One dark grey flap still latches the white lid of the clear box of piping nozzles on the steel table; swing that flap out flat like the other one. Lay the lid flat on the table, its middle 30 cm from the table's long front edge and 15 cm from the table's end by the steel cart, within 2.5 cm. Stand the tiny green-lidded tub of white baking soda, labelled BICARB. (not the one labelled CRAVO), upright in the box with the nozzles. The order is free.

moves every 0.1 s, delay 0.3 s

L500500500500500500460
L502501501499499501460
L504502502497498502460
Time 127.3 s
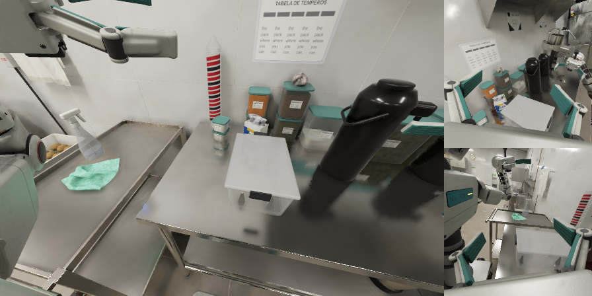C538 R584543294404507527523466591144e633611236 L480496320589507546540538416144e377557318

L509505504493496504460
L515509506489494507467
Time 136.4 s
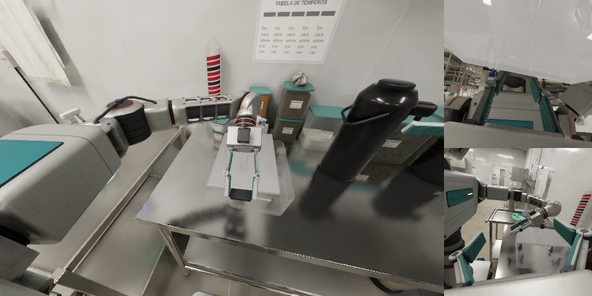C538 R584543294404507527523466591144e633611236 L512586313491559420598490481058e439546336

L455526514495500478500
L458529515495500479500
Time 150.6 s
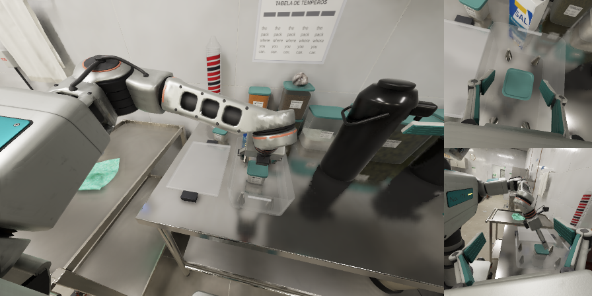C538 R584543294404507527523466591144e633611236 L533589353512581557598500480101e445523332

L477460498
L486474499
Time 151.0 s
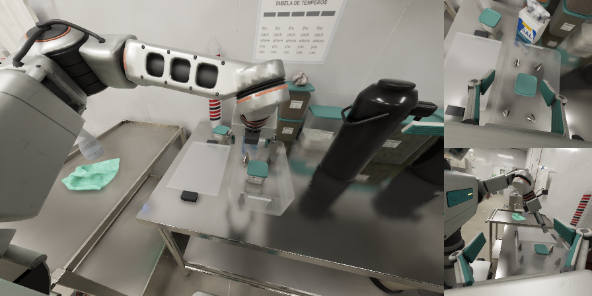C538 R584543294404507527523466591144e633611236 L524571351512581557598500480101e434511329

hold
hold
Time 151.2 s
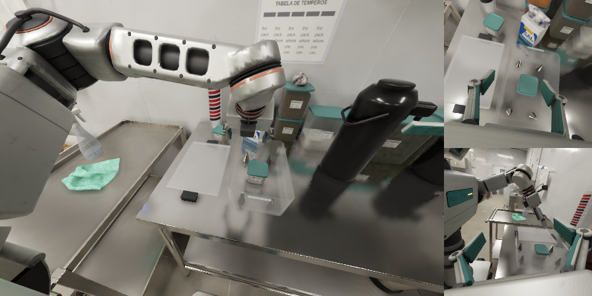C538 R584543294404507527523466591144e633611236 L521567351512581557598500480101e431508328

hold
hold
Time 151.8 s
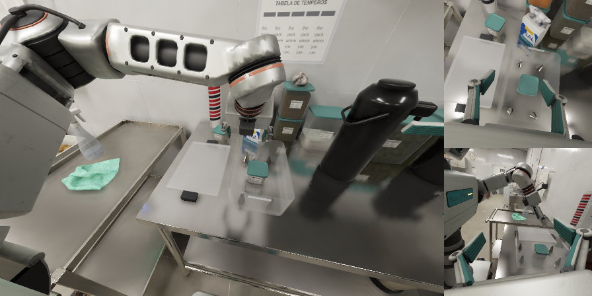C538 R584543294404507527523466591144e633611236 L521566351512582557598500480101e430507327

hold
hold
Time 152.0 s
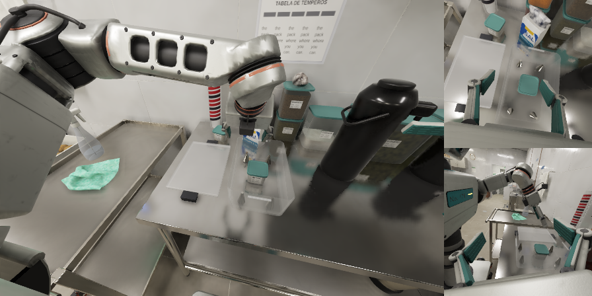C538 R584543294404507527523466591144e633611236 L521566351512581557598500480101e430507327

hold
hold
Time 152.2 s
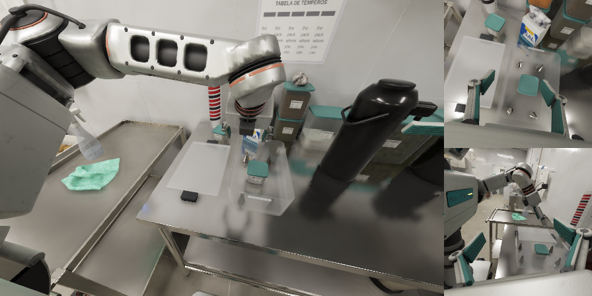C538 R584543294404507527523466591144e633611236 L521566351512581557598500480101e430507327

done
